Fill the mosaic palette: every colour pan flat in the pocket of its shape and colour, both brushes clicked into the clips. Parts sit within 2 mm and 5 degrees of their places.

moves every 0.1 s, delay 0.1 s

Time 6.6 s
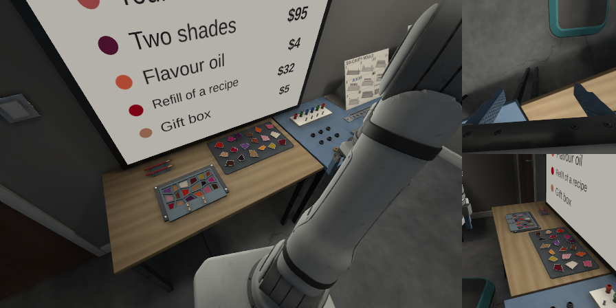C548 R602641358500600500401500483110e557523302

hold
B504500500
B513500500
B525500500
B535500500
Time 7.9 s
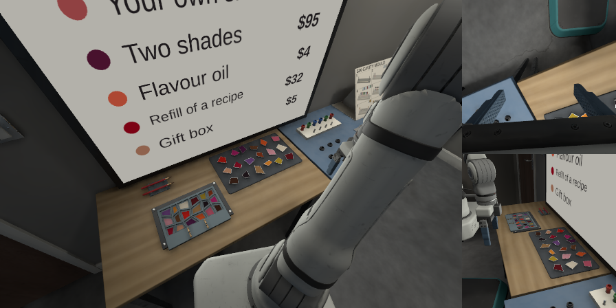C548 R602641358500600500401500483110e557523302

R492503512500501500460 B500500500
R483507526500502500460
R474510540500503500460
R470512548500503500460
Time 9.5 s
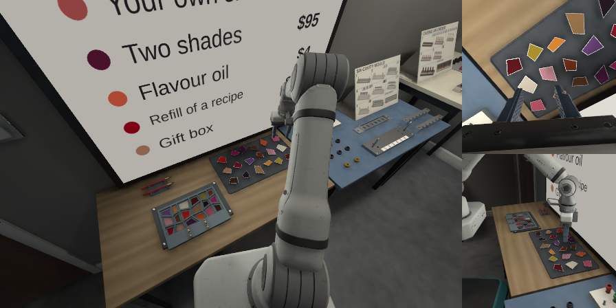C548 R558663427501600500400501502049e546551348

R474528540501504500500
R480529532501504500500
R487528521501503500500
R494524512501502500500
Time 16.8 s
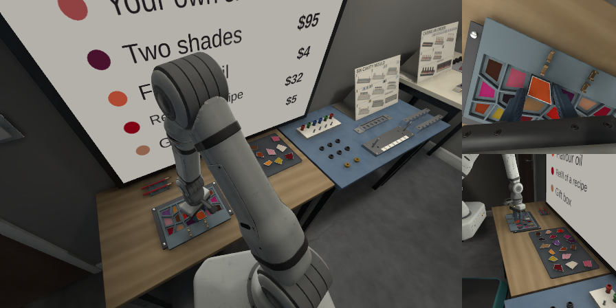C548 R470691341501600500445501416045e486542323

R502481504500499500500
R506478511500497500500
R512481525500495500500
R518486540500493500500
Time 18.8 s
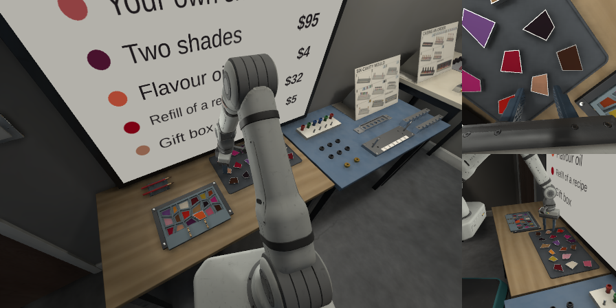C548 R496687397500600500482500402045e511552347

R500510499
R500512499
R499509500
R500505500
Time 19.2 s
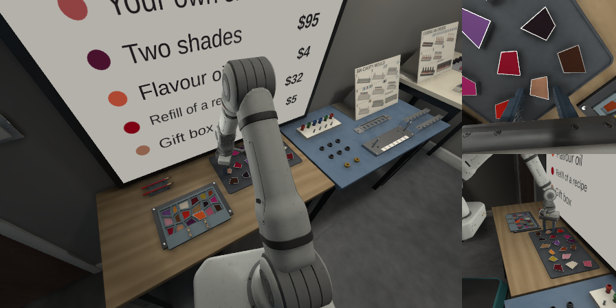C548 R496691397500600500482500402045e511553348

hold
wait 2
R500500499500500500460
R500500499500500500460
R500500500500500500460
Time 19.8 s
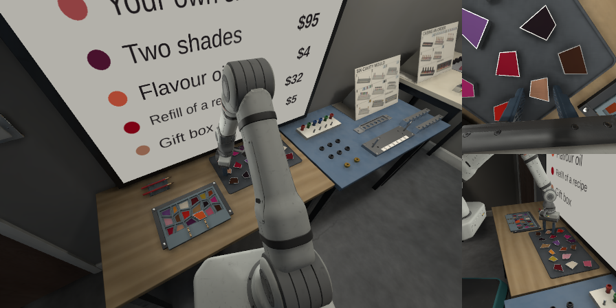C548 R496692397500600500482500402045e510554349

R500499500
R500499500500500500464
hold
R500498500
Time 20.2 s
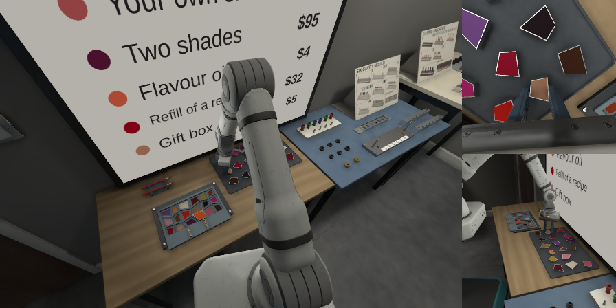C548 R496692397500600500482500402029e510554349

R500491500
R499483498
R494478491500497500500
R487479480500494500500
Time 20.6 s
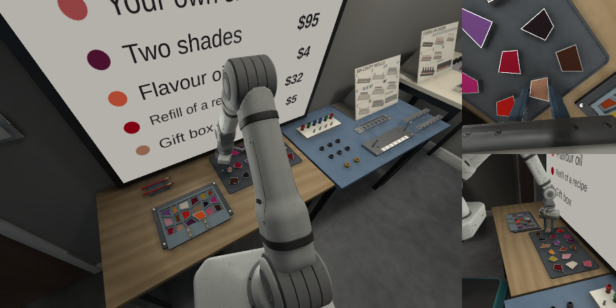C548 R496687396500600500482500402029e511552347

R476485465500490500500
R469491453500488500500
R464496447500486500500
R464499446500486500500
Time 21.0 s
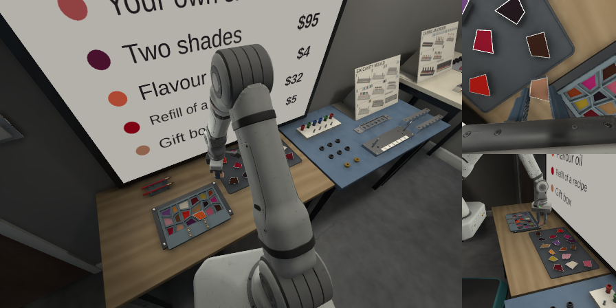C548 R486682381500600500496500400029e506544338

R464500445499486500500
R464500445499487500500
R463500446499487500500
R463500446500486500500
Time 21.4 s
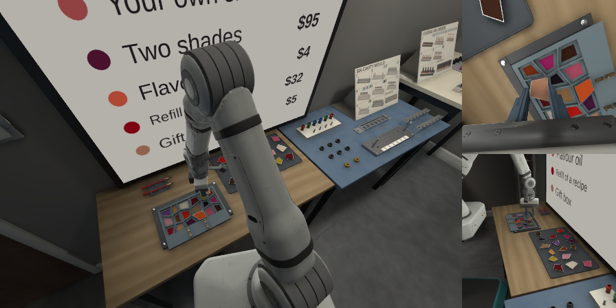C548 R471682360501600500515500401029e496540328

R464500446500486501500
R465500446499486501500
R467502451499487501500
R471506458499487500500
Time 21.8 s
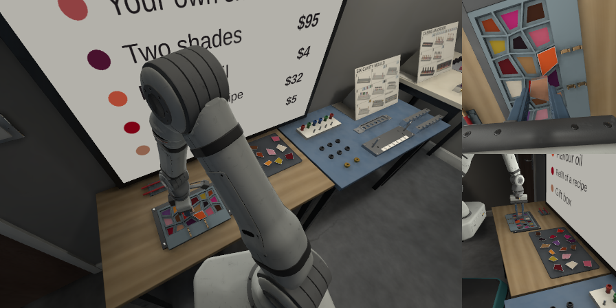C548 R455682336500600501536500407029e484538313

R481512472499489500500
R490516485500492500500
R496512496500496501500
R498505499
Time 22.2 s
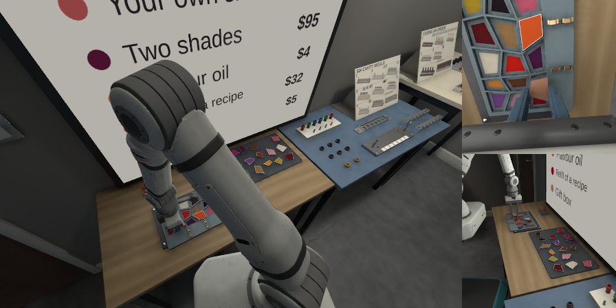C548 R450687328500600500547500412029e477541310

hold
hold
hold
R500504500
R501507500500500499500
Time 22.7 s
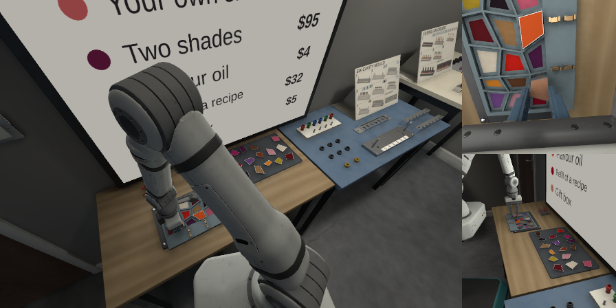C548 R450688328500600500547500411029e476542311

R500509500
R500507500
R500506500
R500504500
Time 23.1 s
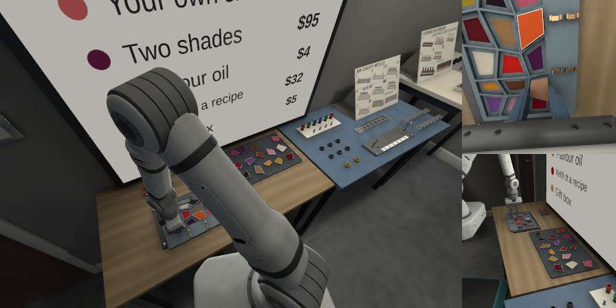C548 R450691328501600500547500412029e475543312

R500502500
hold
hold
R500500500500500500514
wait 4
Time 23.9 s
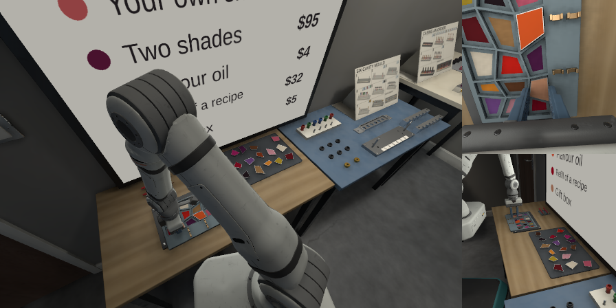C548 R450692328501600500547500412029e474544312

hold
hold
hold
R500496500
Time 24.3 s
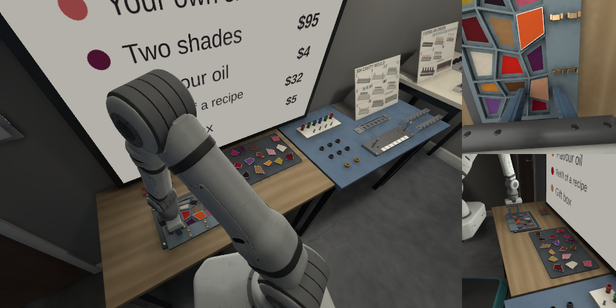C548 R450692328501600500547500412043e474544312

R500488500
R504481503500501500500
R510477509500503500500
R521480520500505500500
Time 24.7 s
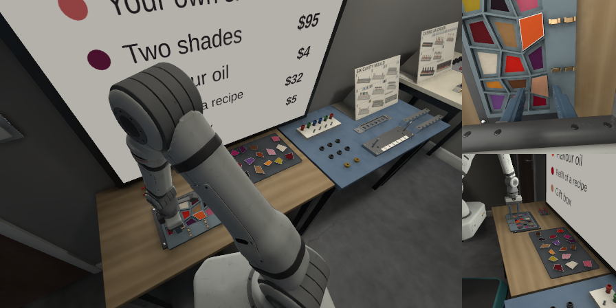C548 R451687329501600500546500411043e477541311

R532485532500506500500
R541492540500507500500
R544497543500507500500
R544500544500508500500
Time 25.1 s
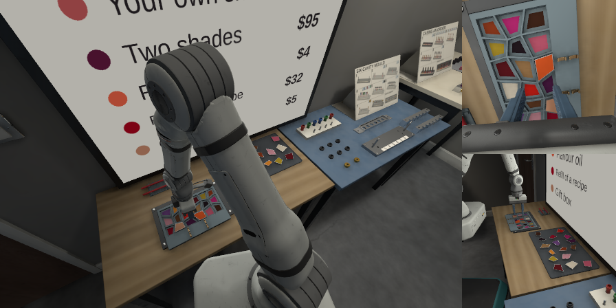C548 R464681342500600500538500407043e488537315

R544500544500508500500
R544500544501508500500
R544500544501508499500
R544500544500508499500
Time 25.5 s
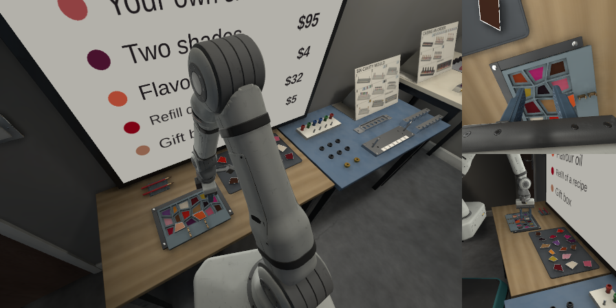C548 R481681359499600500528500404043e500537326

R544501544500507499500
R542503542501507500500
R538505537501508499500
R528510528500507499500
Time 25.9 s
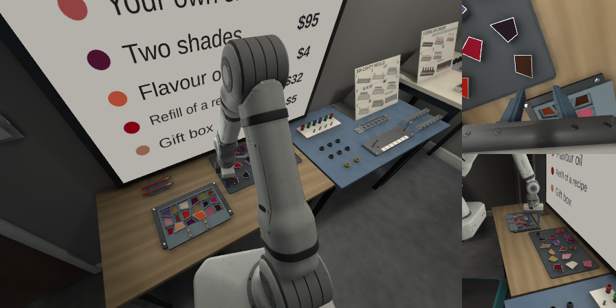C548 R500682378500600500516500401043e513541337

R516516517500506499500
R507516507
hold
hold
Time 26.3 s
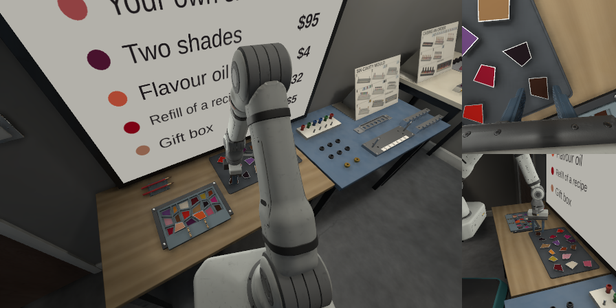C548 R505687382500600499510499401043e515545342

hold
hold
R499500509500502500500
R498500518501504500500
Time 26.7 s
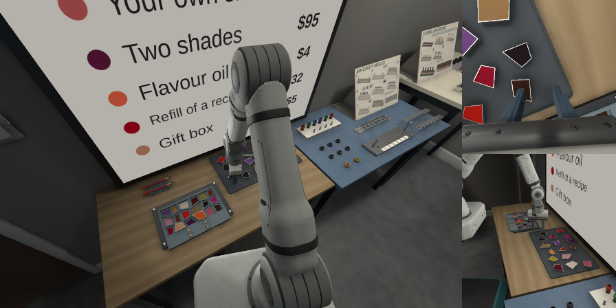C548 R505687382501600500510500401043e515545342

R498500520500504500500
R498500516500504500500
R499500509
hold
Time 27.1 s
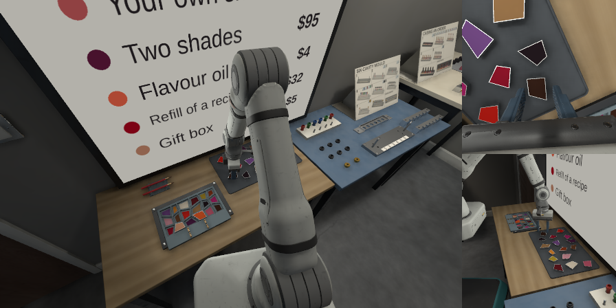C548 R504687390500600500504500400043e515548345

hold
R500499500
hold
R500502500
R500508500
R500511499
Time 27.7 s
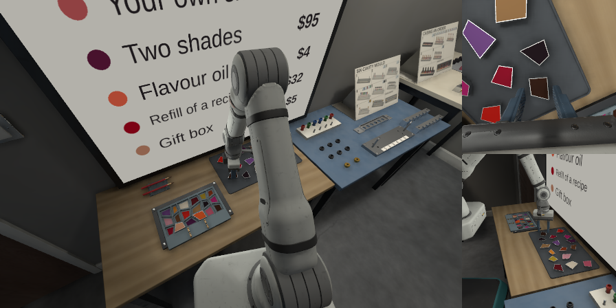C548 R504687390500600500504500400043e515548345

R500511499
R500507500
hold
R500501500
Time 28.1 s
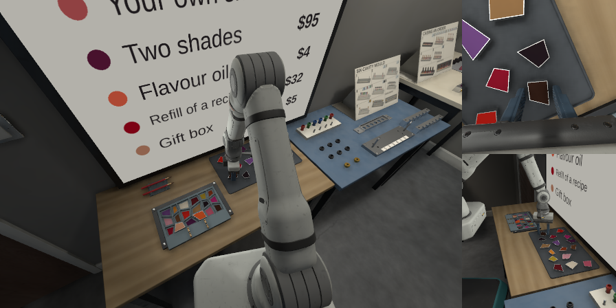C548 R504692390501600500504500400043e515551347

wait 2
R500500500500500500460
R501500500500500500460
R501500500500500500460
R500499500500500500461
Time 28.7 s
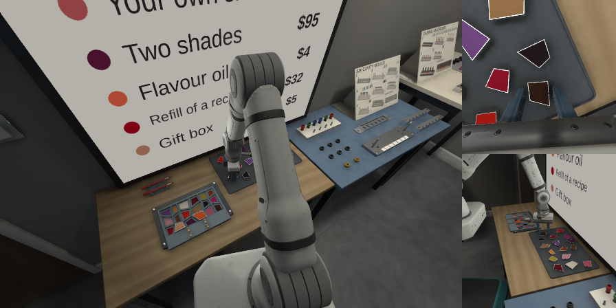C548 R504692390500600500504500400039e515551347

hold
hold
R500499500
R500491500
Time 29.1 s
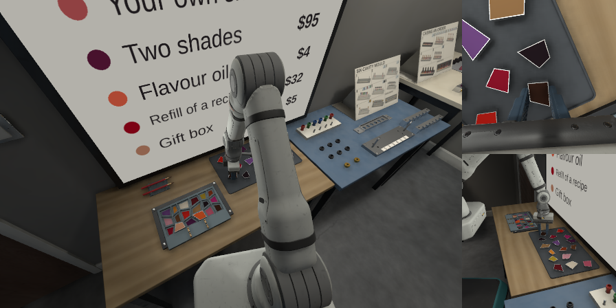C548 R504692390500600500504500400030e515551347

R500483498500501500500
R496478489500509500500
R491479478500518500500
R484484462500528500500
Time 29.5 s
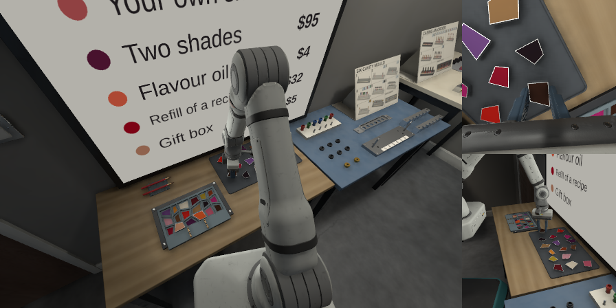C548 R502684386501600500492500400030e514544341

R479490448500535500500
R476496440500539501500
R476500440500540501500
R478503445499540501500
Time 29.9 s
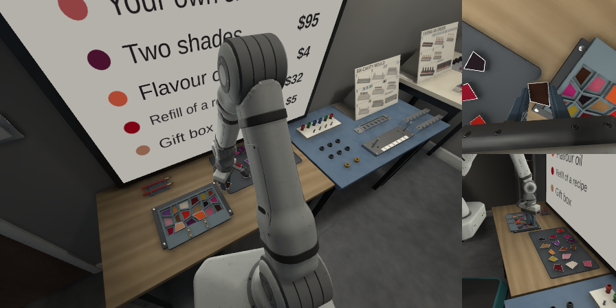C548 R495682367500600501451501413030e510538333

R481506453499539500500
R487511469499532500500
R493516484499524501500
R498512494499513501500
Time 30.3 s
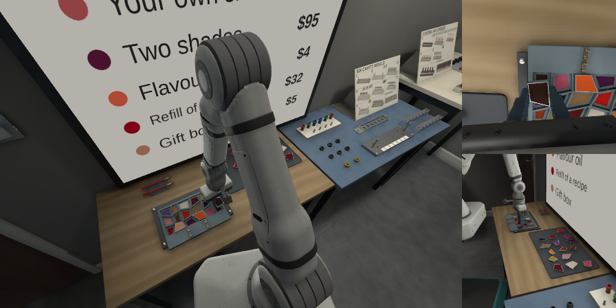C548 R488686350501600500414500449030e501538328

R500505498500505500500
hold
hold
hold
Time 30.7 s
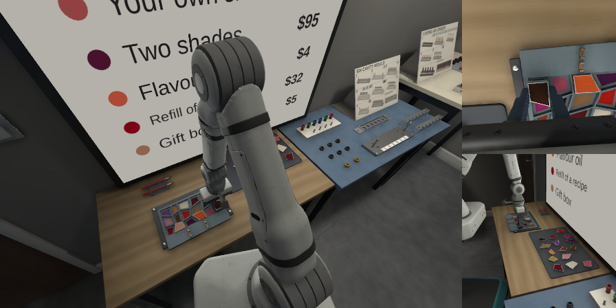C548 R488687349501600500412500453030e500539328

R500504500
R500507500499500500500
R500509500
R500508500
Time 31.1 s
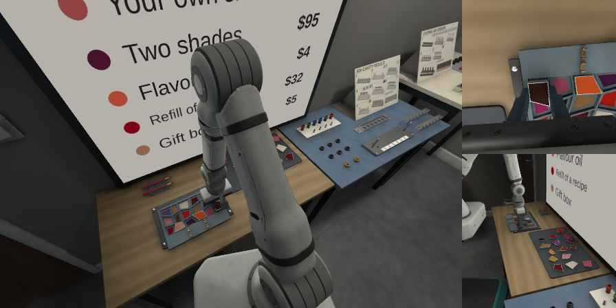C548 R488689349501600499412500453030e500540330

R500506499
R500504500
R500502500
R500501500
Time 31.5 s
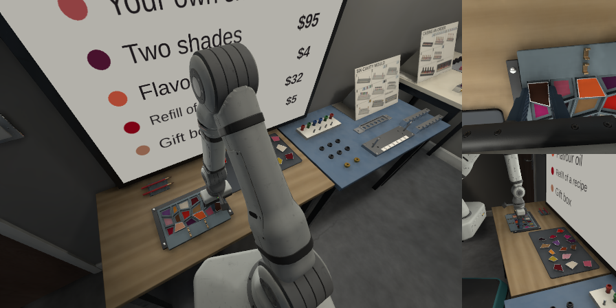C548 R488692349501600499412500453030e498542332

hold
hold
R500500500500500500515
hold
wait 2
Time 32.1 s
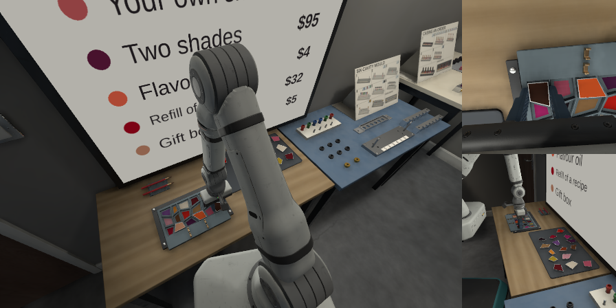C548 R488692349501600499412500453036e498542332

R500498500
R500492500
R502485501
R507478508500501500500
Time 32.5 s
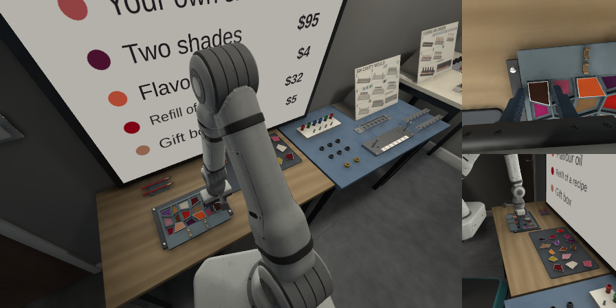C548 R488690349500600499412500453045e500540330

R514477519500503500500
R524482536500504500500
R534490549500505500500
R539496557500505500500
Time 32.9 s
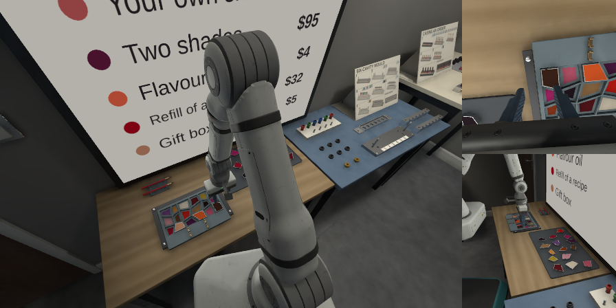C548 R493682357500600499410500456045e507536329

R540499558500505499500
R540500557501505499500
R540500558501505499500
R540500557501505500500
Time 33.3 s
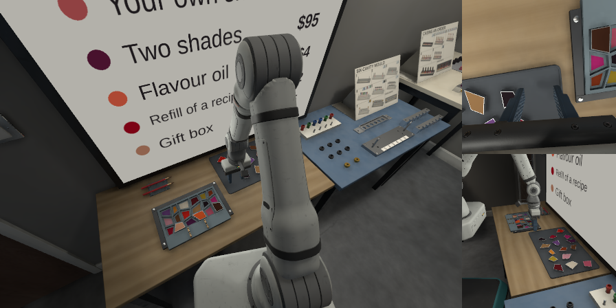C548 R509681379500600499407500462045e518540337

R540500558501505500500
R540501558501505500500
R539501557500505499500
R536503552500505499500
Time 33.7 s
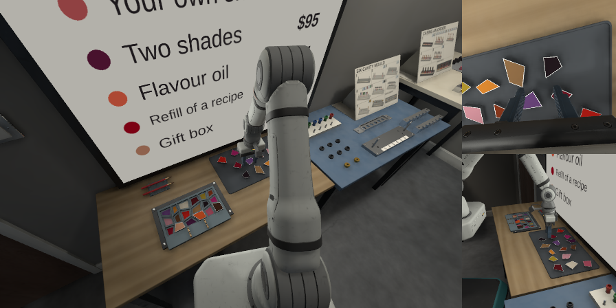C548 R525681403500600500405499469045e529548347

R530506544501504500500
R520513529501504500500
R511517515
R503514505
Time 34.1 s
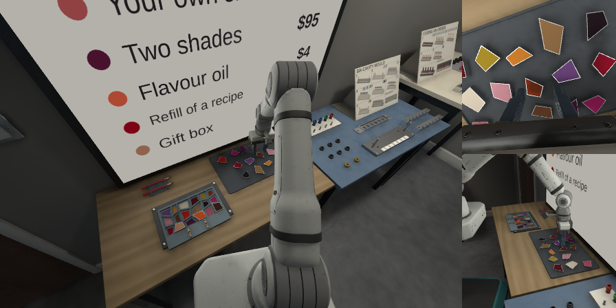C548 R537684420500600499403499475045e535559355

R501505502501501500500
R500500500
hold
hold
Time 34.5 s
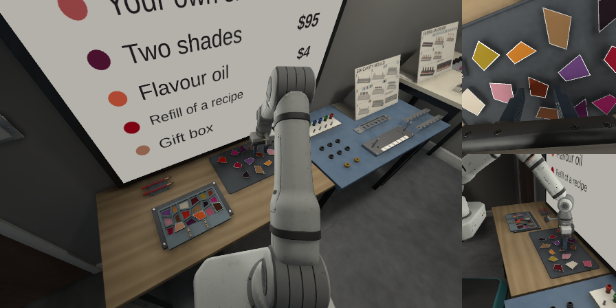C548 R538687422500600500403500476045e536561357

hold
R500505500
R500510499
R500512499
R500509500
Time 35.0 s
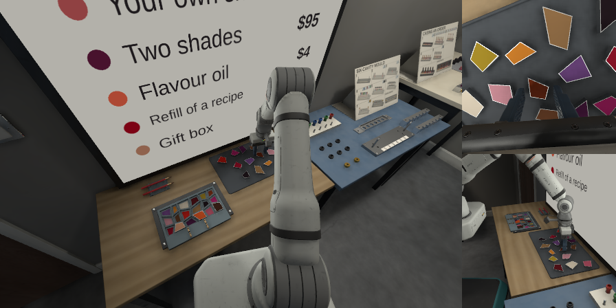C548 R538690421500600500403500476045e536563358

R500505500
hold
R500500500
hold
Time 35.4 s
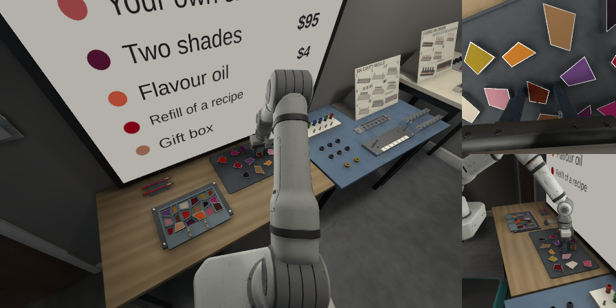C548 R538692422500600500403500476045e536564359

hold
R500500500500500500460
R500500500500500500460
R500500500500500500460
R500499500500500500461
hold
